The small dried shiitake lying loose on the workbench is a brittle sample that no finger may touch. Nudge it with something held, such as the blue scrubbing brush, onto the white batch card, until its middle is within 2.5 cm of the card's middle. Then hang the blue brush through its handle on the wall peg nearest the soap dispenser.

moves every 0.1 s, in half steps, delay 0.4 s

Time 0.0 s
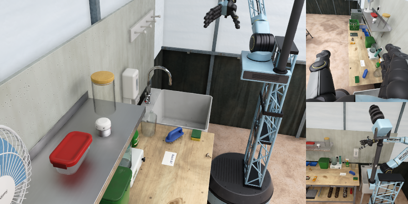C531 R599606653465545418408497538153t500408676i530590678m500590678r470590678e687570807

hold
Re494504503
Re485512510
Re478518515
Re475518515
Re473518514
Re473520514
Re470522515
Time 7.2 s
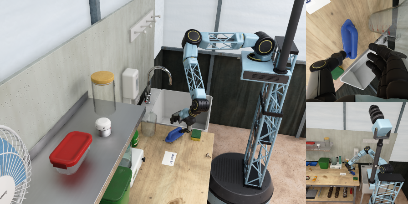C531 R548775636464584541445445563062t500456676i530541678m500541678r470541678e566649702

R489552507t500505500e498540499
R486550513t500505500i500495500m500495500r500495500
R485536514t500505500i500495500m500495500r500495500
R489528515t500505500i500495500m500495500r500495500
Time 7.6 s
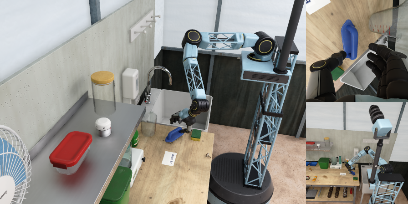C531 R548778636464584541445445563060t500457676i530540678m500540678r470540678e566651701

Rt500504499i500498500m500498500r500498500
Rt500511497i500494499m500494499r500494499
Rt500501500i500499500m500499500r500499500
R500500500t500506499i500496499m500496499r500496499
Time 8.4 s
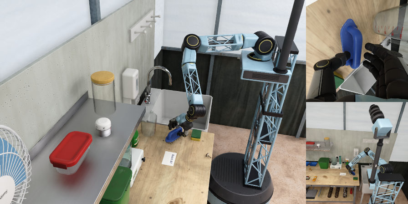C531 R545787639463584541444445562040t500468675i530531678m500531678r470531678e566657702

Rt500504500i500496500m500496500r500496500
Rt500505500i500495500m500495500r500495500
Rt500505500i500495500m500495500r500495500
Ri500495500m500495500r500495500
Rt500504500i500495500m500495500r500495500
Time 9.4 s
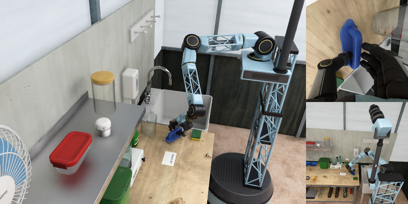C531 R545787639463584541444445562022t500476676i530522679m500522679r470521679e566657702

Rt500517494i500490497m500490497r500490497
R502488501t500516494
R502468501
R507444495500498500500e500460507
R520424486500494500500e501452505
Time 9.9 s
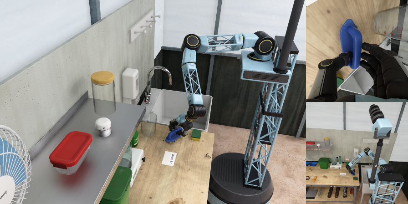C531 R545787639463583541444445562019t500478675i530521678m500521678r470520678e566657702

R545432471502488501500e504454489
R568458454502480501500e507468465
R590490444503474502500e509494441
R596502438502472504500e509506436
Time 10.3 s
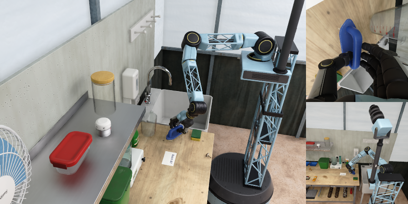C531 R546778638462584540443445561019t500478675i530520678m500520678r470520678e566650703

R596506438502472504500e512508431
R595506440501472503500e516508424
R595504440502472501500e519508423
R595504440502472501500e522510423
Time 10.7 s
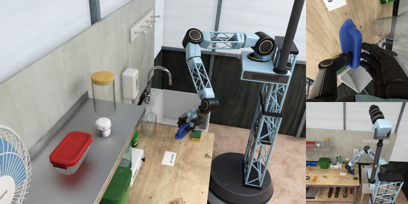C531 R562773628455582534435443550019t500478675i530520678m500520678r470520678e567647694

R594508441502472501500e526514420
R595506440501472503500e528512419
R592506440501472503500e533518420
R590506444501472503500e533518424
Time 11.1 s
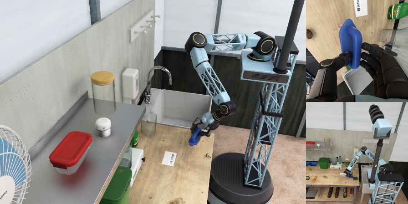C531 R581774615447581526427442536019t500478675i530520678m500520678r470520678e571649679

R578502448502476501500e533512431
R566502458502480501500e529508443
R553506468500484500500
R536500477499488502500
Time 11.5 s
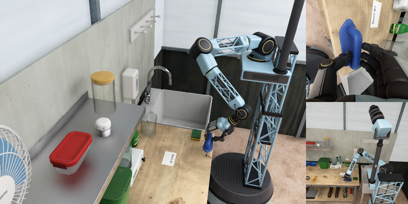C531 R600775603442580515423440521019t500478675i530520678m500520678r470520678e577652662

R523500488500492500500
hold
hold
hold
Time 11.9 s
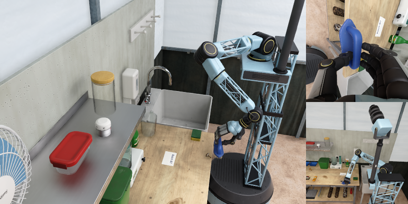C531 R611776596439579509422439511019t500478675i530520678m500520678r470520678e582653652

hold
R484502507497500501500
R468508511
R465528512497498501500
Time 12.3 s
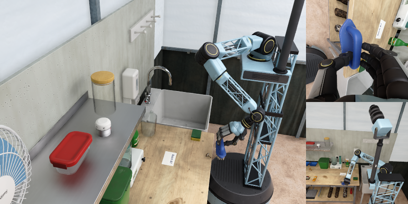C531 R612776595439579508421439510019t500478675i530520678m500520678r470520678e583653652

R478546506499494502500e493530508
R481540505500488500500e493520512
R472518505500484500500e488494521
R465500508500480500500e488480525
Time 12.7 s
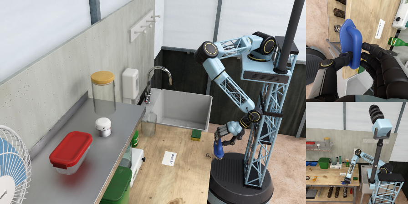C531 R607778596439579507422439510019t500478675i530520678m500520678r470520678e581653654

R469496510500478500500e487474527
R477498508500474500500e486474529
R478496506498472499500
R484502507498474499500
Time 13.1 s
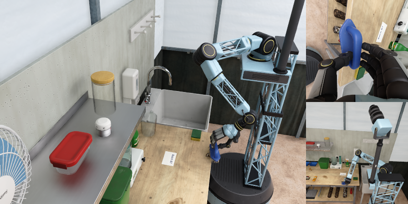C531 R602783597438579501421438502019t500478675i530520678m500520678r470520678e580654657

R483498506500478500500
R477498500500486500500
R469498498
R468500495
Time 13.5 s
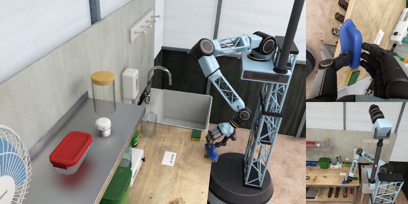C531 R598784598440579489422439488019t500478675i530520678m500520678r470520678e577650663

R474498497
R485498498
hold
hold
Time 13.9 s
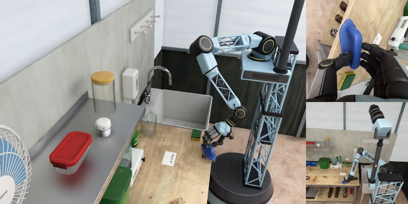C531 R592783598440579486423439483019t500478675i530520678m500520678r470520678e576647666

hold
R517502503
R530500504
R535480504
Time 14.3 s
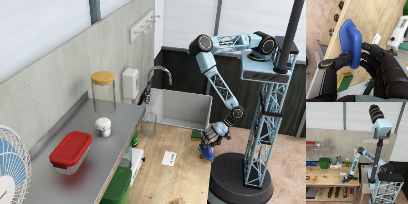C531 R590783597440579486423439483019t500478675i530520678m500520678r470520678e575646667

R528460504
R519456504
R512466503
R507482500
hold
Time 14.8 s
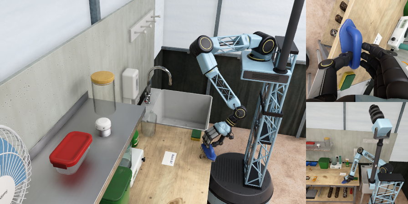C531 R595781598440579486423438483019t500478675i530520678m500520678r470520678e576645666

hold
R499498502
hold
hold
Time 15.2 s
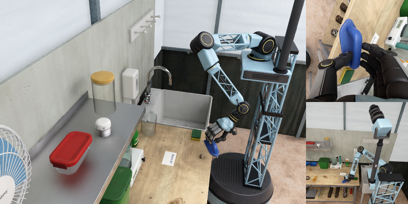C531 R598776598440579486423439483019t500478675i530520678m500520678r470520678e576641666

R491508499499496502500
R483518497499490502500
R480534498
R483542497500496500500
R479532497500496500500
R471512495
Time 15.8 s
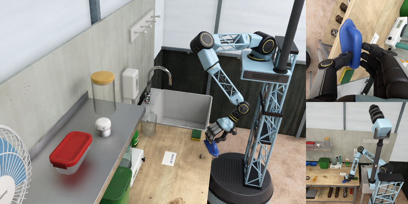C531 R596777598440578485424438482019t500478675i530520678m500520678r470520678e576642666

R465500496498496499500
R464498498498496499500t500514495r500490496
R463498497500492500500
R461498496500490500500
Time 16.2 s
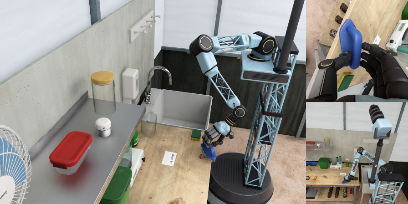C531 R592783597440578482425438478019t500478675i530520678m500520678r470520678e575646667

R461498496500492500500
R460498493500494500500
R462498490
R462498490
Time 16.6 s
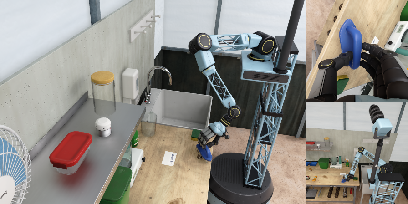C531 R584784596441578480425438476019t500478675i530520678m500520678r470520678e574643671

R464498491
R464498491
R468498491
R473498494
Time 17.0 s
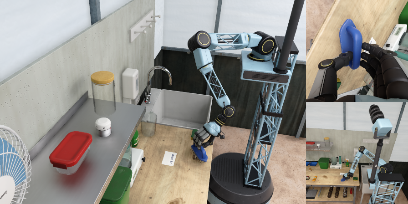C531 R577783594442579478426438473019t500478675i530520678m500520678r470520678e573642673

R485498498
hold
R500498500
hold
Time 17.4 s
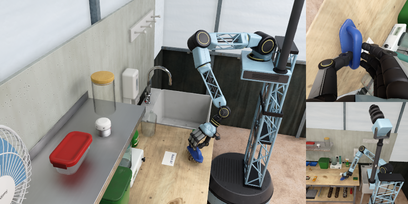C531 R569783592442579478426438473019t500478675i530520678m500520678r470520678e573641675

hold
R515500506
R527498509
R533480510
R525460508499500497500
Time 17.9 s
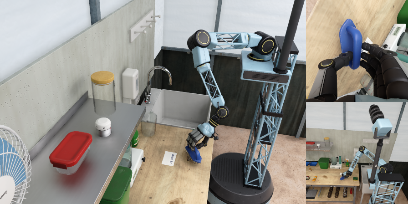C531 R568783592442579478426438473019t500478675i530520678m500520678r470520678e573641675

R518456506
R513468505
R508484502
hold
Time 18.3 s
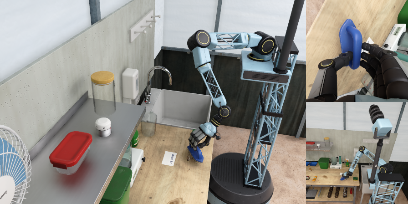C531 R573781593442578478426438473019t500478675i530520678m500520678r470520678e573638675

R500498500
hold
hold
R499520497
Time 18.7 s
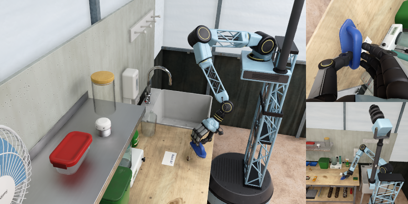C531 R575776594443579478426439473019t500478675i530520678m500520678r470520678e573635676

R498540496
R492552493500502500500
R486546492
R478528494499504502500
R471510495499504502500
